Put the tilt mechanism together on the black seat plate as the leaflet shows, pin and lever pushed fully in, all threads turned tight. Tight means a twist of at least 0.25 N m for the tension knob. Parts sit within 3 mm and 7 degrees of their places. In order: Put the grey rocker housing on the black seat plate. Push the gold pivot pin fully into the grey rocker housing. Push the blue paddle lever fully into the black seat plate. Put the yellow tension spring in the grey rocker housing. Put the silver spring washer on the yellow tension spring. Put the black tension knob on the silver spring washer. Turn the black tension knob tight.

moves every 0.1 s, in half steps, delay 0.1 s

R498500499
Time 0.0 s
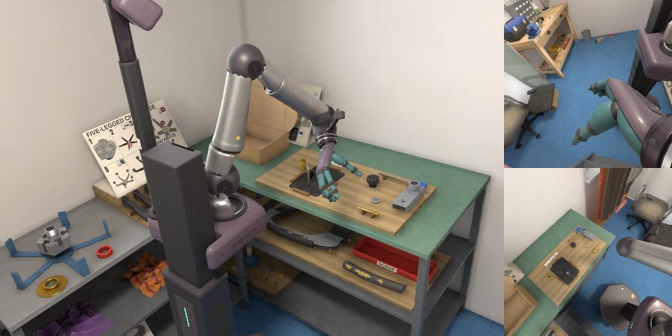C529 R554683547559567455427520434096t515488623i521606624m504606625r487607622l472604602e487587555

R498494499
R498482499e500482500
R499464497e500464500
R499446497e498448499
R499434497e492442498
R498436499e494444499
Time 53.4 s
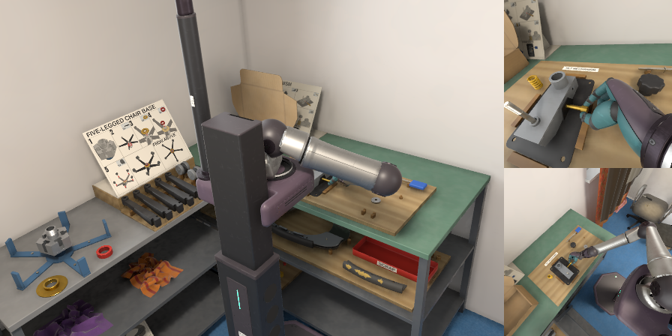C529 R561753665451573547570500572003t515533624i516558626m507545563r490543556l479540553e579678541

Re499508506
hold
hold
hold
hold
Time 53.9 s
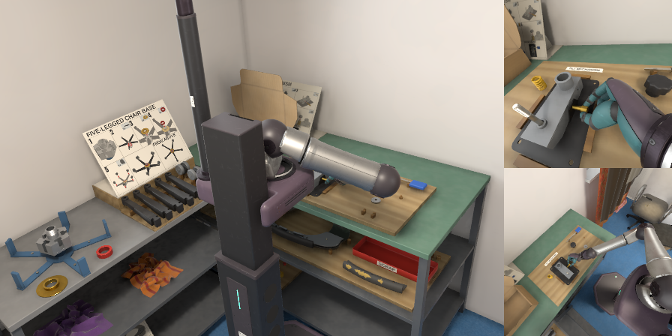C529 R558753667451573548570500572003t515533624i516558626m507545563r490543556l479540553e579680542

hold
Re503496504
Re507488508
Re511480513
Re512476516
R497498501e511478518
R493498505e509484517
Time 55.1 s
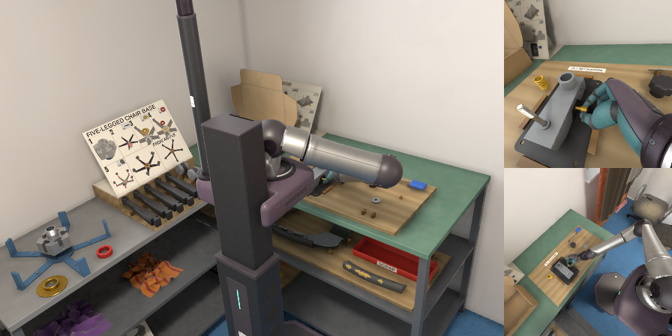C529 R557753669450573547569500572003t515533624i516558626m507545563r490543556l479540553e581675547

R486498508
R486498508
R486498508
R488498509
hold
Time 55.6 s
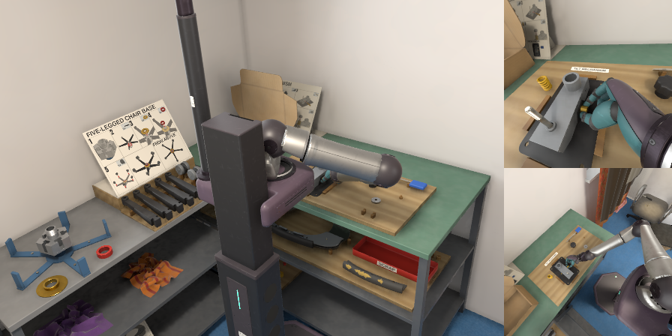C529 R555753671451573547569500572003t515533624i516558626m507545563r490543556l479540553e582676549

R498498499
Rt502513496l500499501
hold
Rl500499501
Rl501499501
hold
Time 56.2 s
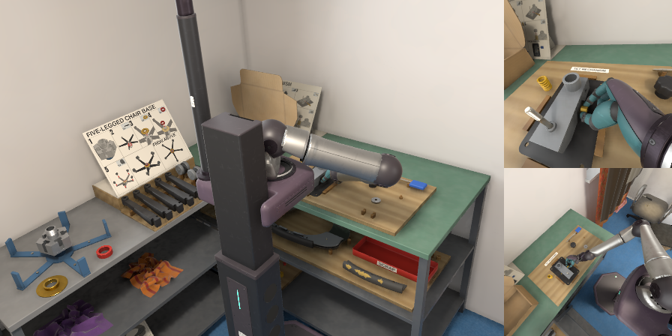C529 R555753671451573547569500572004t515533624i516558626m507545563r490543556l479538554e582676549

R498500499t501510497i502489496
Rt500503499i500497499l500501500
Rt500499500i500501500
R498498499t500497500i500503500
Rt500495500i499506500m500500501r500500501
Rt500482500i499520499m500500502r500499502l500500502
Rt501474500i500531498m500499507r500498506l500500503
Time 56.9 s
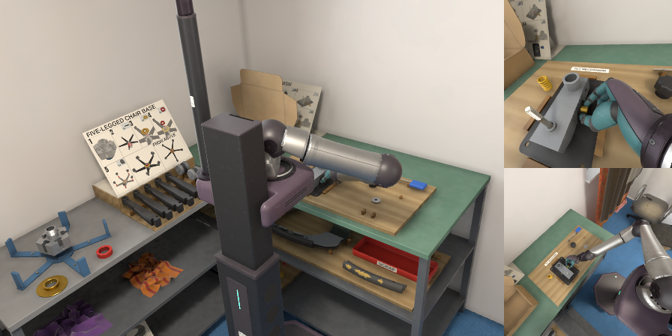C529 R555753671450573547569500573011t514528624i515564626m507545563r490543556l478539554e582676549

Rt501478499i500521499r500499504l501500503
Rt500490500i500508500m499500506r500497504l501501503
Rt500499500m499500505r500498504l501500502
Rl500500502
hold
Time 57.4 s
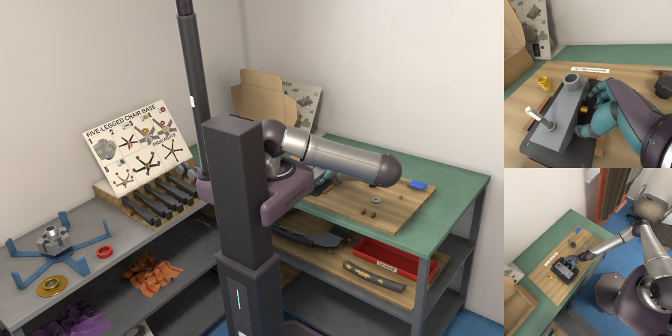C529 R555753671450573547569500573045t515505624i515588625m506544573r490539563l479539558e582676549

Rm500500501r500501501
R499498497r500501501
R502496497r500501501
R509490489
R518482480r500500501
R531462469
R546446459
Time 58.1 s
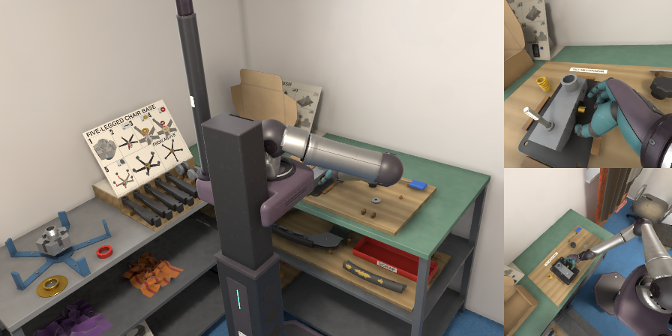C529 R556751669450573547569500572045t515506624i515588625m506543574r490540566l478539559e582674548

R567442455500502500500
R586448457500504500500
R609464458502506501500
R624478460502506501500
R634488458503508502500
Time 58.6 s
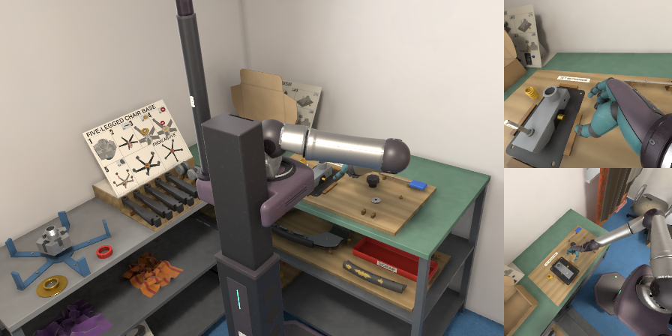C529 R573742661452573548571500571045t515506624i515588625m506543574r490540566l478539559e584659541

R636490458503508502500
R636492458503508502500
R633492460502508501500
R614494465502506501500
R586494473502506501500
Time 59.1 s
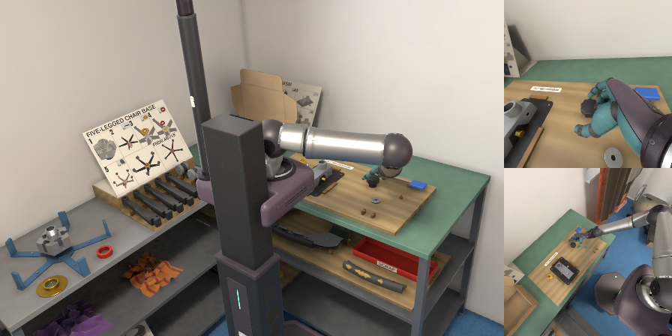C529 R601740652453571552574500567045t515506624i515588625m506543574r490540566l478539559e584654538

R551494483
R524496490
hold
hold
hold
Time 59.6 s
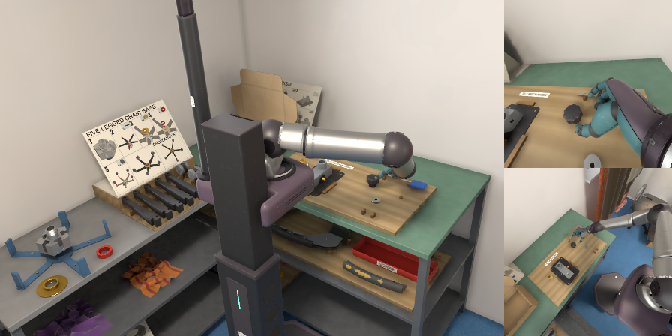C529 R610740650454571554576500565045t515506624i515588625m506543574r490540566l478539559e584653538

R497498501
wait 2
R489512512
R478528522
R470540533
R466544536497500501500
R467542534
R469538531
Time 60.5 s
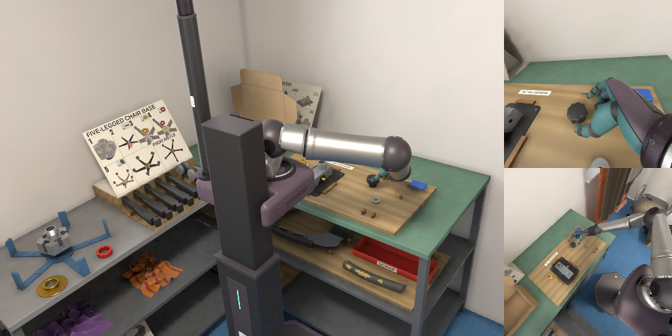C529 R606745654454571554576500565045t515506624i515588625m506543574r490540566l478539559e584658541

R479526520
hold
hold
hold
hold
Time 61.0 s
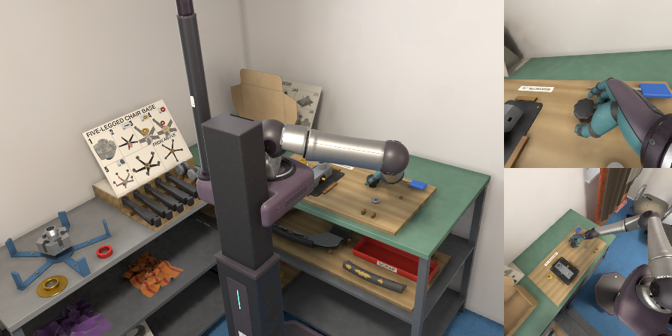C529 R602750658454571553576501565045t515506624i515588625m506543574r490540566l478539559e584662544

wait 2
Rt500511500i500488500
hold
Rt500510500i500488500
Rt500509500i500495500
Rt500502499i501495499
Rt501510498i502487497m500500497r500501498l501500498
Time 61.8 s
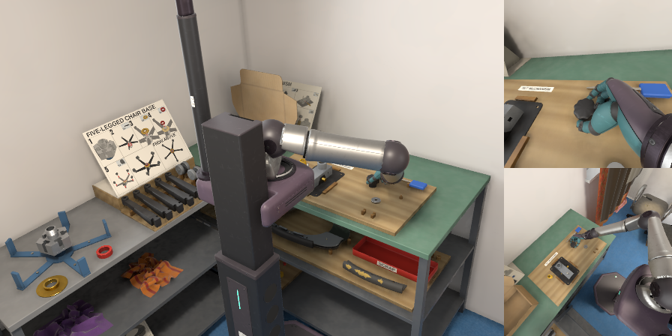C529 R602750658454571553576501565030t515516625i515577626m506543574r490540566l478539559e584662544

Rt501519496i502478495r500500497
Rt502522496m500500497r500500497l501501497
Rt502524495i502478495m500500497r500500497
Ri503478495m500500497r500500497l501500498
Rm500500497r500500497l500500498
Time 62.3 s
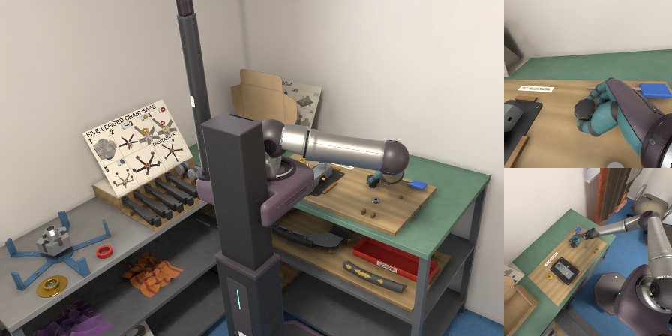C529 R602750658454571553576501565028t515516624i515575625m506544569r490540562l479540556e584663544

Ri503477495m501500497r500500497l500500498
hold
Rm500500497r500501497l500501498
R496496503
R497486517
R497474537m500501498r499501499l500501499
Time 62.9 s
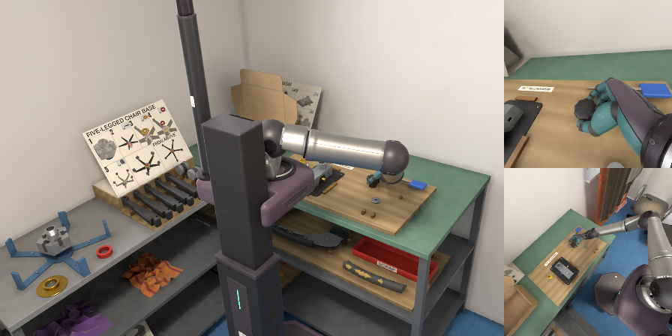C529 R602750658454571553576501565028t515516624i515575625m506544564r490541557l479541552e584663544

R497476567
R495488582
R496508569r500501499l500500499
R497520542
R498520515
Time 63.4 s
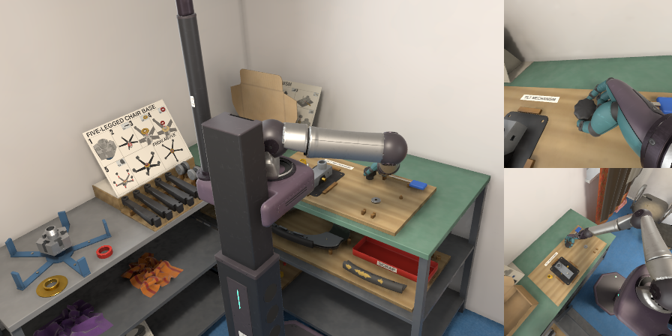C529 R602748671453571553575501566029t515516624i515575625m506545563r490542556l478542551e586661555

R498510503
hold
hold
Rt502517497i502483496r500501500
Rt500506499i500494499r500501500
Rt500499500i500501500r500499500
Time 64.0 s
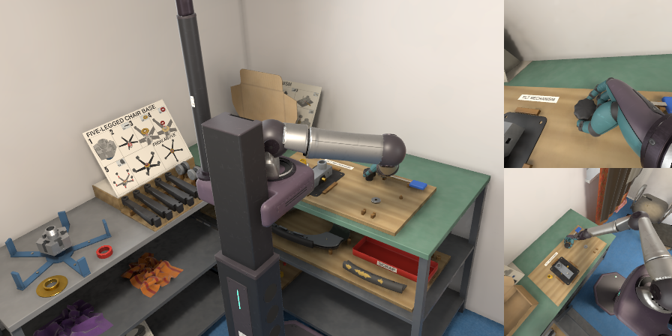C529 R602750672454571553576501565029t515516624i515575625m506545563r490542556l478542551e586664557

Rt500497500i500503500r500499500
Rt500496500i500505500
Rt500488500i500514500m500499505r500499504l501499504
Rt500491500i500512500m500498507r500499503l500499503
Ri500507500m500498507r500499507l501498505
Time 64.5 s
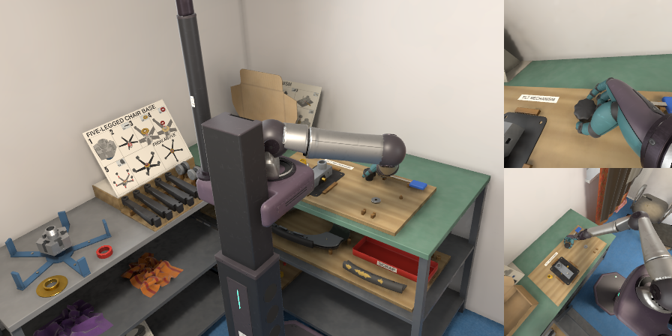C529 R602750672454571553576501565039t515509624i515582625m506544564r490542557l478541552e586664557

Rt500499500m500500506l500499503
Rm500501504l500500503
Rm500501503r500500502l500500503
Rr500500502l500500502
R499494497r500500502
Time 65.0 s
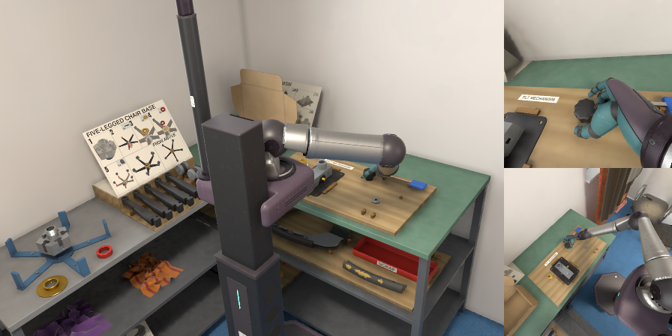C529 R602750672454571553576501565048t515504624i515590625m506543573r490540564l478540558e586664557

R505486491m500500501l501500501
R514472483
R532458468499498497500
R551448455497498496500
R579458441493494492500e506434494
